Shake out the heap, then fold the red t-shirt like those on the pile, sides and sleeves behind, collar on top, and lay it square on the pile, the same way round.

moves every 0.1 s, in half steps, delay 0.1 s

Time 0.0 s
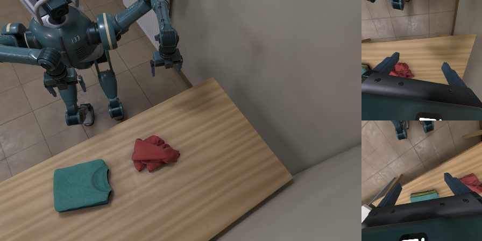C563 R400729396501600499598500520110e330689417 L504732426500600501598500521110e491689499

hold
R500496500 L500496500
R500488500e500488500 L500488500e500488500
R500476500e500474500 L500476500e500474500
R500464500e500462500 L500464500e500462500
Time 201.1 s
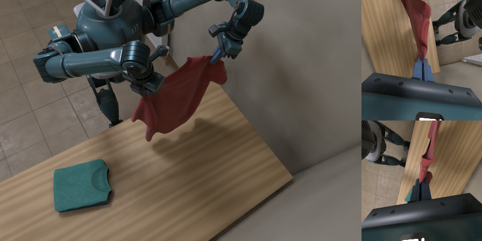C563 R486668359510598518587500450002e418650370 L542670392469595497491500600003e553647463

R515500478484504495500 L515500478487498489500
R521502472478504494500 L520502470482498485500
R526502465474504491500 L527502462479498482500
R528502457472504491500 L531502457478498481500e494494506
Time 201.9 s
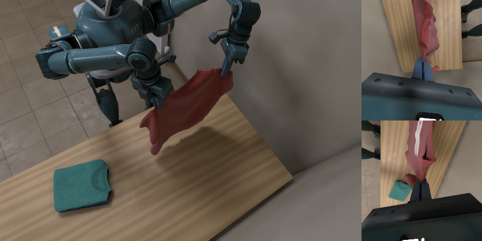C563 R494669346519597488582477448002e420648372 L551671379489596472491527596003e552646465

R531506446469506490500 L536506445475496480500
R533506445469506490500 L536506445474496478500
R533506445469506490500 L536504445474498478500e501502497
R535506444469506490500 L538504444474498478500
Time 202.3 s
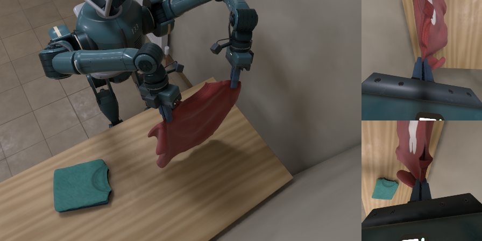C563 R502670333525589462577458453002e421649372 L559673366506588453496547588003e553648464

R534504442468506488500e511502503 L538504442474496478500
R533504440470506487500 L538506442475496480500
R536504441472504483500 L537506443474496482500
R537506440475500480500 L537504440472496486500
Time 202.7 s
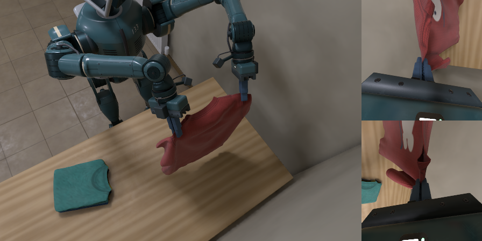C563 R509671321529576442572442461002e424650372 L567674353520576438504563578003e554649461

R540508436477498479500 L540508436470498487500
R541508434476498477500 L541508434470498487500e511528471
R542510433476496477500 L542510433472496486500e508532466
R542510433477496476500 L542510433473496488500e502530460
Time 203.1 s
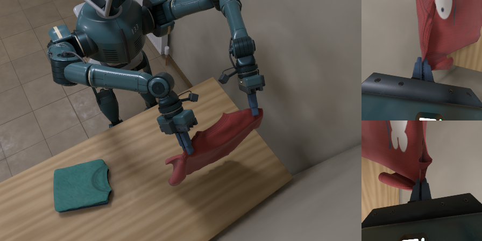C563 R517672309538562431563428471002e427655369 L574675342527561425509576565003e555653456

R540510429477498476500 L543510430471496489500e500534454
R542510428477498479500 L547510428470496487500e501544449
R541510434478498481500 L543512434473498488500e497546449
R535510444482498480500 L538510444476498490500
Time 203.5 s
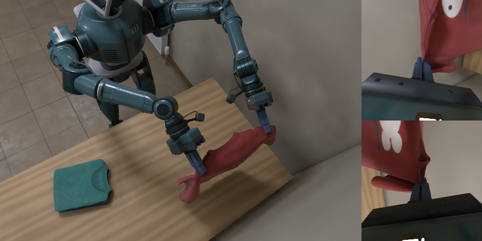C563 R525675294548542423551415486002e433663367 L582677326533542415514586548003e556661446

R524506457487498485500 L528506459482498492500
R516504471490500490500 L518504471488498495500
R505508493495500496500 L507508492
R494516510503500501500 L495516512503498501500e511500512
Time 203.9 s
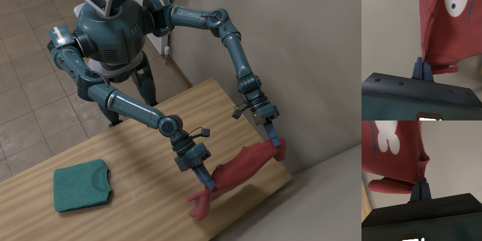C563 R532677282553526419541409498002e441673367 L589680315536525410520592534003e553668438

R481522524507500505500 L484522529507500505500e522496531
R476532534511500508500 L479532537511500508500e523494537
R472542543514502508500 L475540542512500509500
R469550547515502510500 L471548546514502508500
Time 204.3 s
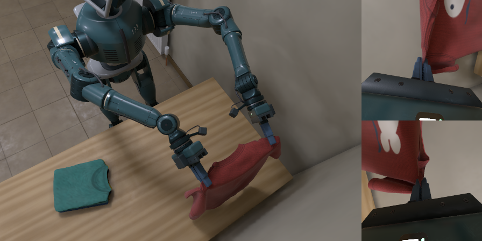C563 R530682286553530421543410494002e435669365 L587685319535530412517591538003e557668443

R469554547515504510500 L470552549514502508500
R469552547513504511500e474478499 L471552546515502510500
R471554546513504511500 L472554543513502511500
R471554546513504511500 L473554545513504511500
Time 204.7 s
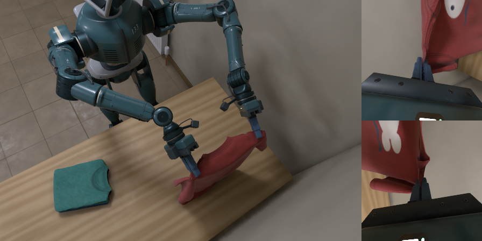C563 R524693297549541423549414484002e426664364 L581695330532541415512588547003e562666452

R471556546513504511500 L473556545515504510500e523520533
R471556546514504513500 L474554544515504510500
R473556545516504512500 L473554543513502511500
R473556545515504510500 L472554543513502511500
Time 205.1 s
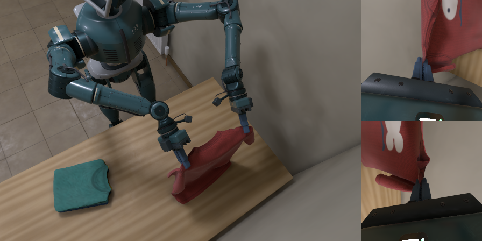C563 R518703306544551426554419476002e422662363 L576706338527550418508584554003e566670459

R471556546513504511500 L473556545515502510500
R471556546513504511500 L474554544514502508500
R471554546513504511500 L474554544514502508500
R471554546512504509500 L472554543512502509500
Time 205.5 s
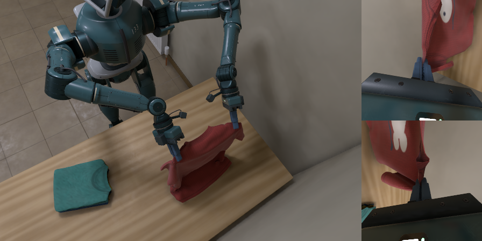C563 R512717317537562431559427466002e420662362 L570719349522561424502578563003e569672465

R471554546509502508500e498498501 L472552543509502508500
R473552545508502507500 L474550544508502507500e514526524
R474550547507500505500 L475550546507502505500e513530523
R471552546507500505500 L474552544507500505500
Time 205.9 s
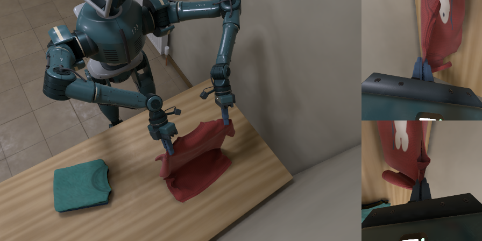C563 R506728327532569435563433460002e419662362 L564730359517568429499573569003e572676470

R471554546507500505500 L474552544507500505500
R471552546509500504500 L472550543507500505500
R471552546507500505500 L474548544507500505500
R471550546508500507500 L474550544509502504500
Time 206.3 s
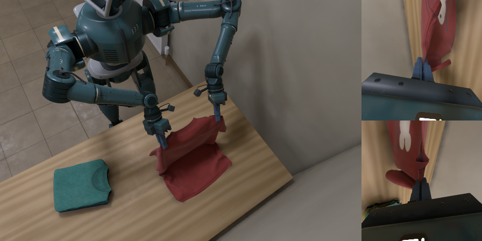C563 R500739337530574439565438456002e418664360 L558741369514572432497569572003e574681475

R476546543507500505500 L476544539507502505500
R479540537506502503500 L480538534507500505500
R483530528505500504500 L483530528
R487520519504500503500 L490520519503500501500e504520511
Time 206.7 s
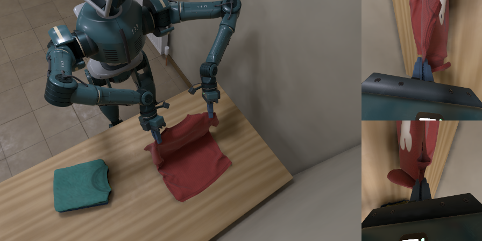C563 R495749346527578443566442453002e419667359 L553750377511576436495565576003e575685479

R494510510 L494512510
R497504504 L498504501501500502500
hold
R499500498 L500498500
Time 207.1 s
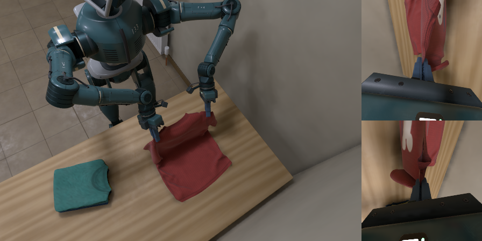C563 R493752349527579444567443452002e420668359 L552753380511577437494564577003e575688480

hold
hold
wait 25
B499500500
B491500500
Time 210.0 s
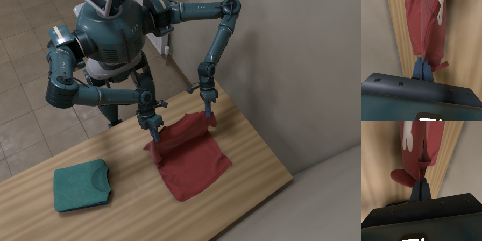C563 R493752349527579444567443452002e420668359 L552753380511577437494564577003e575688480

B477500500
B462500500
B452500500
B451500500
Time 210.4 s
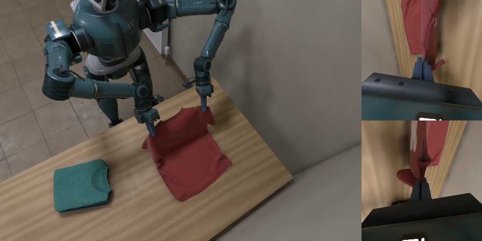C563 R488752359527579444567443452002e415668366 L546753390511577437494564577003e571688488

B457500500
B472500500
R501502497501500502500 B489500499
hold
